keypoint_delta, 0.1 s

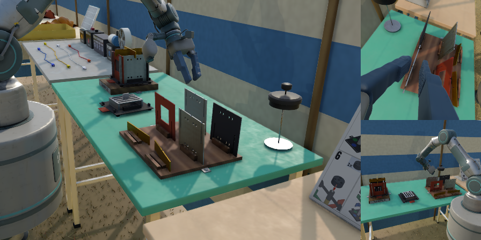R 40 327 1211, 36 76 -54, -85 2 -53, 22. Camera 1369, 1 37 93, 100 -3 0

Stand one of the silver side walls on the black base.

R523514486494499490491499495
